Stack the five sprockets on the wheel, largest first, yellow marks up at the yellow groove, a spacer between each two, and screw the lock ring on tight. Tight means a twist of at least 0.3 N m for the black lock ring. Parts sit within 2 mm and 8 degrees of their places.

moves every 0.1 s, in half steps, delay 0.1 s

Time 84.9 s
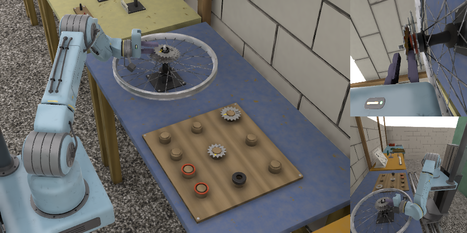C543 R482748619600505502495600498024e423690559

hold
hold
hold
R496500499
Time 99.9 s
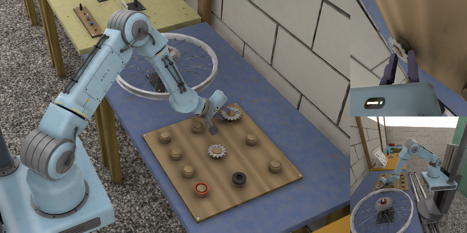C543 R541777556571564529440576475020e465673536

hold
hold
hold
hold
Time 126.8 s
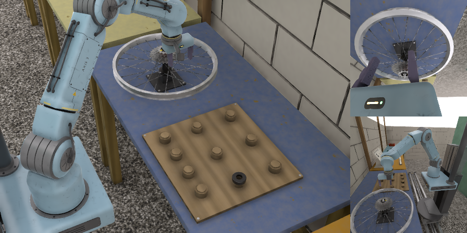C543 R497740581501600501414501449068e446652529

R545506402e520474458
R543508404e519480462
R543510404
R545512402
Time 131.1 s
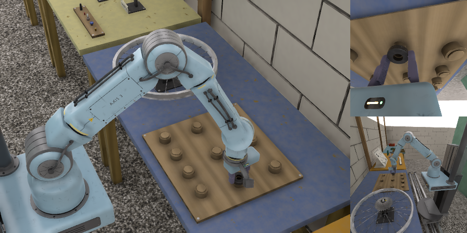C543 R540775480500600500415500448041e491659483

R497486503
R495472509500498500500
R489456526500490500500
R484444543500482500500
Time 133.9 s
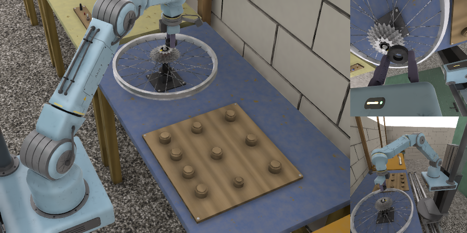C543 R494732605500600500529500404041e456665536

R484520543
R490520522
R497514510
R501510504
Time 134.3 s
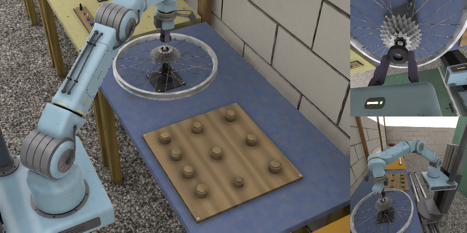C543 R491736613500600499533499406041e455672541

hold
hold
hold
hold
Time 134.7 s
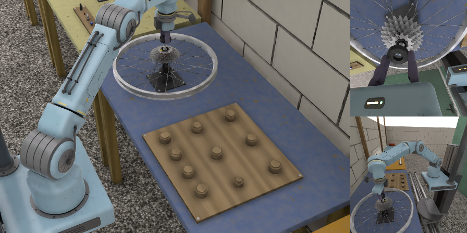C543 R491737614500600500533500406041e456673541

R499506498501500498500
R497514497
R497524497499500498500
R497532497
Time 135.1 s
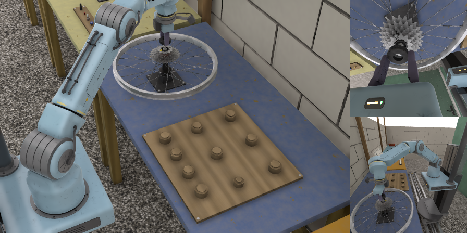C543 R490739613501600500533500406041e455672541

R496530499
R498524499
R500516500
R500508500501500498500
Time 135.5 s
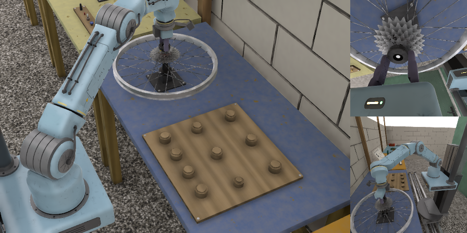C543 R490746613501600499533499406042e456673542

hold
R500502500
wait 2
R494502498500522500500
R490502497500550500500e479494507
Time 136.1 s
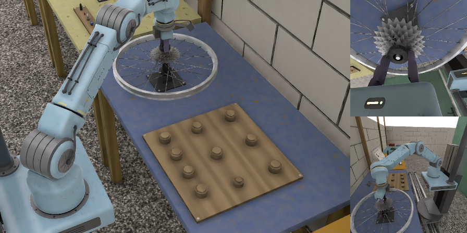C543 R490746613502600499531499405041e455673542

R484504498500578500500
R482504499498598499500
R479504502498606501500
R480504505498610501500
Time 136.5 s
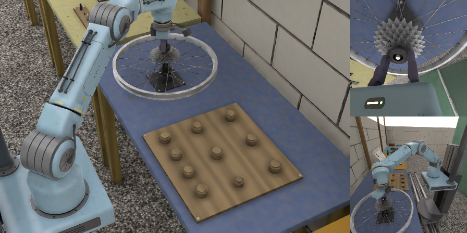C543 R487746613502600499480499402041e450672544

R481504507498612501500
R485504510497612503500
R486504513497614503500
R490504514497616503500e477528523
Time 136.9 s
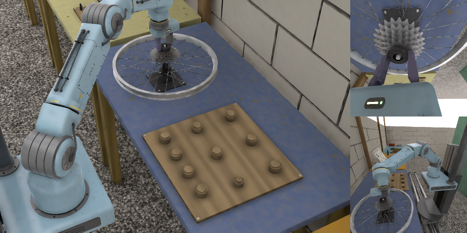C543 R484745616500600499410500457042e444676548

R494504515499616504500
R498506516499616504500
R500504515498616506500
R505506512498614506500
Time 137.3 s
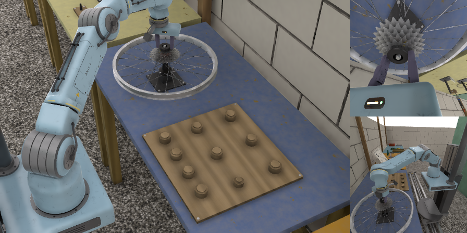C543 R484745620500600499404500529041e441681552

R506506510500610506500
R509506506500612506500
R511506505500610506500
R512506501502612507500
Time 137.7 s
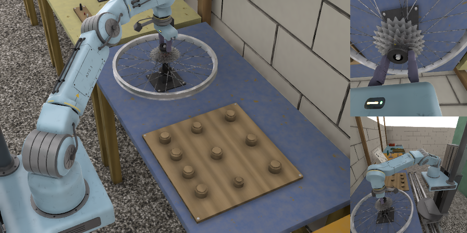C543 R487745623500600500456500590041e442688554

R513506497503612505500
R512506495503610505500e492512506
R510506492503612503500e487506509
R509506488501610502500e482500505
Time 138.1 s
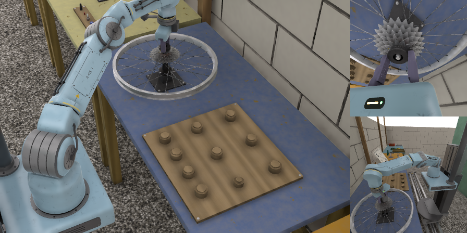C543 R491745622500600501545499589041e443692556

R508506486501612502500e478496506
R504506485500612500500
R503508482500614500500
R499508481499614502500
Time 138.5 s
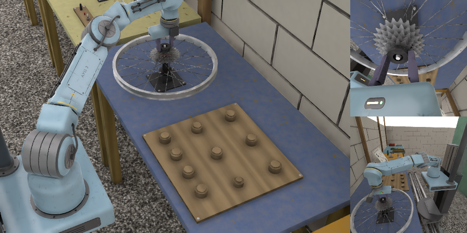C543 R494745619501600502593498537041e440692557

R495508480499614502500
R493508481499614502500
R488508482498614501500
R485508486498614501500e465524513
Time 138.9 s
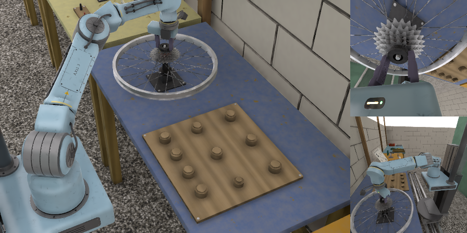C543 R493745615503600501589498454041e433692558

R487508488499604502500e469530514
R488508492499582502500
R491508494499558502500
R497508497499528502500
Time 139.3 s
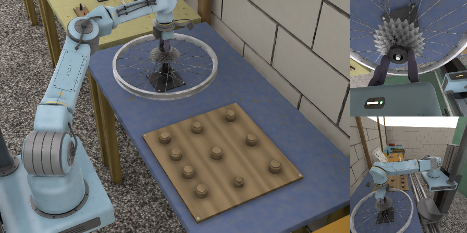C543 R489745613503600499529499404041e425697561

hold
R501508496499502502500
hold
hold
R504508493499500502512
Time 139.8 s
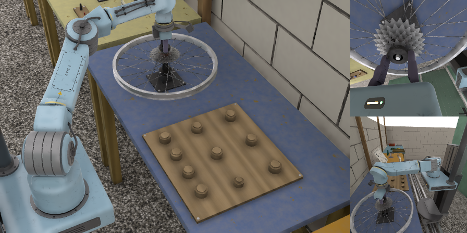C543 R489745613503600499522499402041e425697561

R505508489499496502500
R509508490499476502500
R510508501500450500500
R515506512500420500500
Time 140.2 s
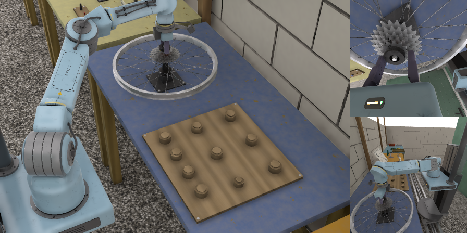C543 R490746611502600500529499404054e426696561

R519498513500398500500
R518500519501386498500
R511498522502384499500
R506498524502384501500
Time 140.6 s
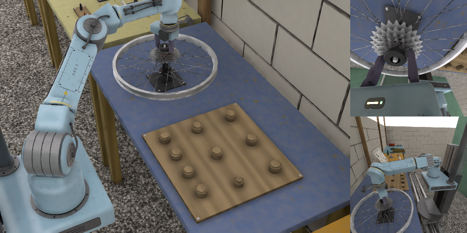C543 R494746614502600500585498447054e433693559

R503498526500386500500
R497500526500386500500e531512492
R492500523502384501500
R487500519502388501500
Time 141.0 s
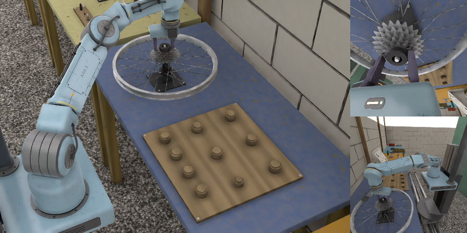C543 R494746620501600502595499531054e441693557

R483498518502390499500
R480500513501390498500
R477500508500392500500
R476500504500392500500
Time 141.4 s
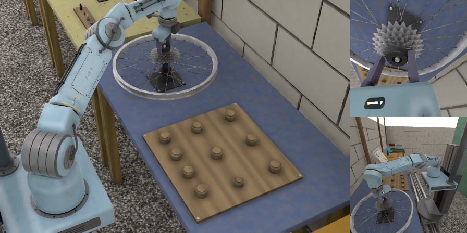C543 R491746624499600502540498592054e444693556

R477500500502394499500
R476500496502396501500
R478500490500396500500e483476495
R481500485501394498500
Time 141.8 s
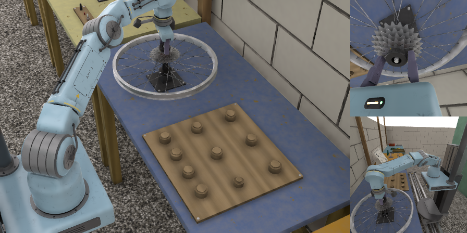C543 R486746624498600501462498592054e443689555

R482500483501392498500
R487498480501390498500
R494500478500390500500
R496500476500390500500
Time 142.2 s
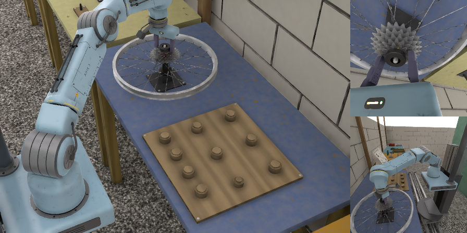C543 R482746619498600499403499525054e441679551

R502500476502390501500
R506498477502390501500
R512498478502392499500
R515500481502392499500e519482482
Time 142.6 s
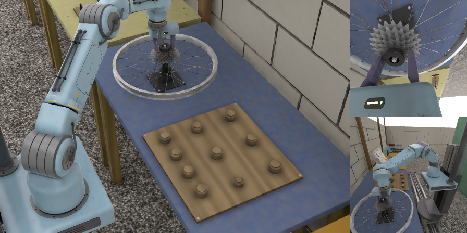C543 R482746615499600498411498454054e444674547

R518498486501390498500
R523500490501390498500
R524500496500390500500
R523500500500396500500
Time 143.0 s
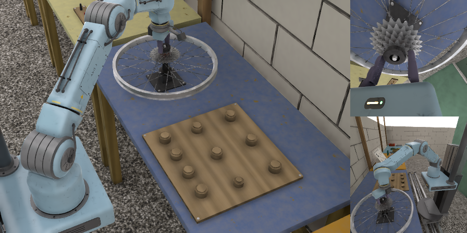C543 R486746612502600498474499403054e449671543

R519500505502410501500
R515500506502428501500
R509500506500456500500
R501500504500484500500
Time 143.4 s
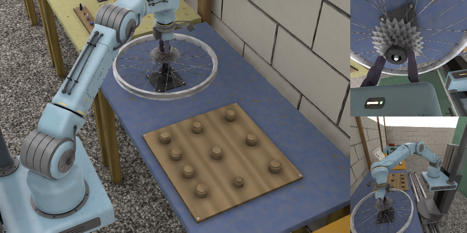C543 R491746612502600499540499409054e456673542

R500500500
hold
R500500500500502500460
R499498502500500500460
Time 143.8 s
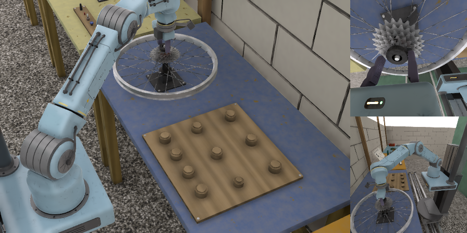C543 R491746613502600499547499412054e456674542

R499496502500500500460
R498498499500518500460
R492498498500542500490
R488498497500570500490
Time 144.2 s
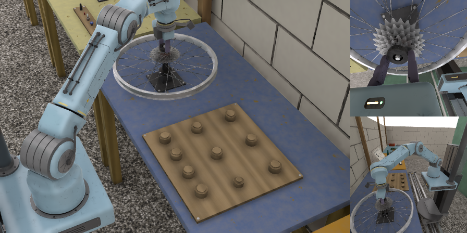C543 R490746613502600499538499408042e455673542

R484498498500592500490e470492511
R482498499498604501500e465496513
R481500501498608501500
R482500505498610501500
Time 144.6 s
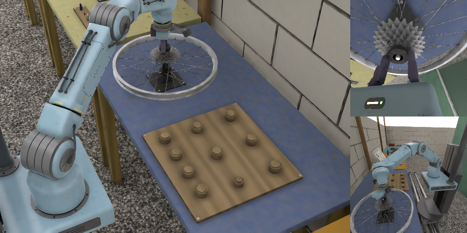C543 R487746613501600499481499402041e450672544

R483500508496612501500
R485500508496610501500
R489500511497610503500
R492500512497610503500
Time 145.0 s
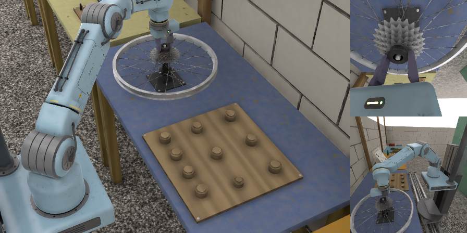C543 R484746616501600499415500448041e445674547

R494500513496612505500
R498500514496614505500e488538522
R501500513496612505500
R505500512498612506500
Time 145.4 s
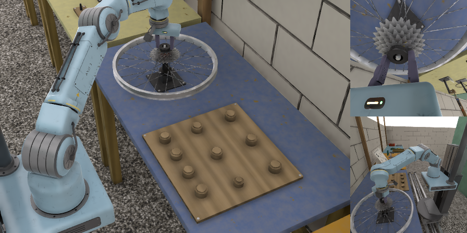C543 R484746621500600500407500537041e441682553

R508502508498612506500
R511502507500610506500
R512502503500614506500
R514502502502614507500
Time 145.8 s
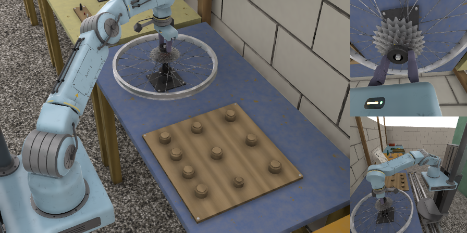C543 R487746623501600500455500589041e442688555

R513502497502612507500
R514502495503612505500
R513502491503610503500
R511502489503610503500e482500505
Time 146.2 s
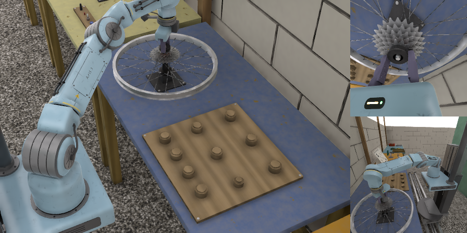C543 R491746623500600500537499593041e444692555

R510502486503612503500
R507502483502612501500
R503504482500612500500
R501504482500612500500
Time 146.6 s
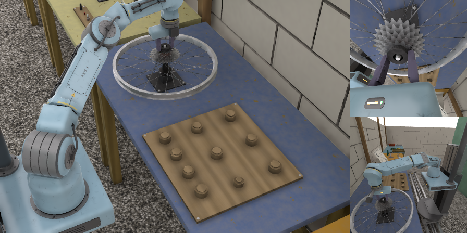C543 R494746619501600502594499535041e440692557

R497504481500616500500
R495504482498616499500e461514512
R490504483498614501500e463520513
R488504484498616501500
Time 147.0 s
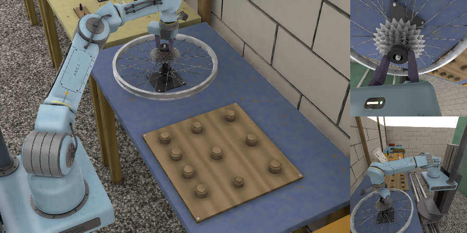C543 R493746615502600501588498452041e432693559

R489504489498604501500
R490504491498582501500
R495504495498552501500
R499504496498524499500
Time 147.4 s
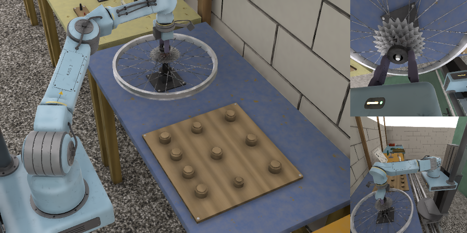C543 R490746613502600500532499405041e426696561

hold
hold
R506504491498498499512
R508504488498494499500
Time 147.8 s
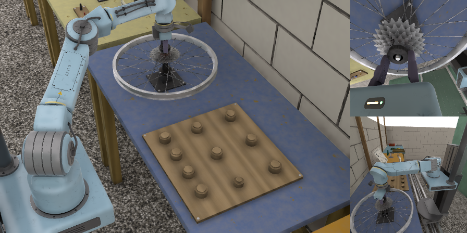C543 R489746613502600499521499402041e425697561

R510504492500476500500
R513506506500450500500
R516502509500418500500
R520498512500394500500
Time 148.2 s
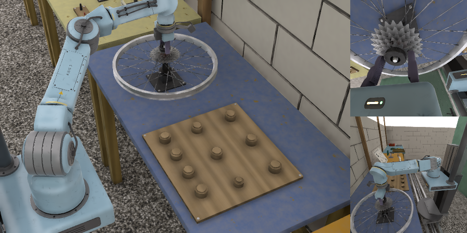C543 R491746612502600499539499408053e427695560

R518498519500384500500e541492488
R512500524502384501500
R506500524502382501500
R504498524502384499500
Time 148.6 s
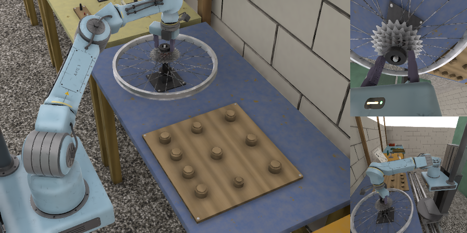C543 R494746616502600501595499468053e435693558

R498498524502388499500
R491500525500388500500
R486500521500390500500
R483500518502390501500
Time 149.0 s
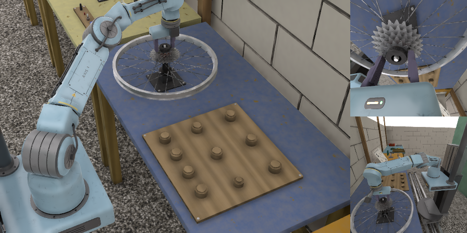C543 R494746621501600502586498551053e443693556

R478500513502390501500
R479500509501392498500
R478500504501396498500e489492501
R475500499500394500500
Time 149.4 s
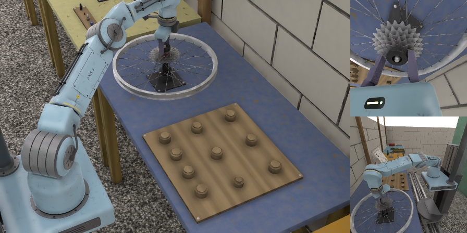C543 R490746624499600502522498598053e445693555

R475500493500394500500
R478498490502394501500
R481500487502394499500
R484500483501390498500
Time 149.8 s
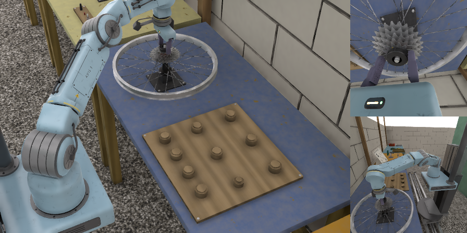C543 R484746623497600500437498577053e441685554

R487498480500390500500
R492498477500390500500
R497500474502390499500e501462482
R501500475502390499500e505466481
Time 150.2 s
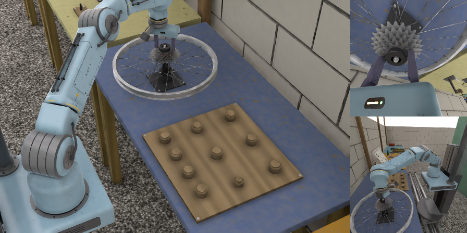C543 R482746618498600498400498505053e442677550

R506500477501390498500e513472481
R513498481500390500500e522478479
R515500483500390500500e526484480
R521500485502392501500e528488481
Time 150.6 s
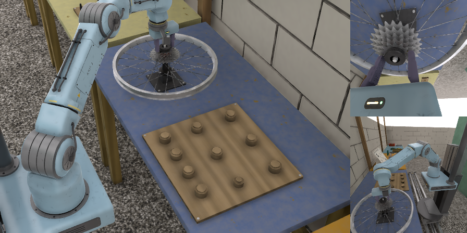C543 R483746614500600497422498437053e444673547

R522500489502392501500e530492481
R522498496502394499500
R523500500501394498500
R522500504500402500500
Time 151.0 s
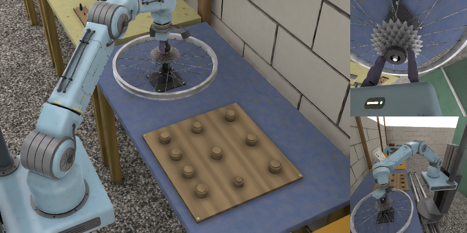C543 R488746611502600499492499400053e451671543

R516500509500422500500
R511500507502448501500
R503500505502476501500
R502500501500494500500
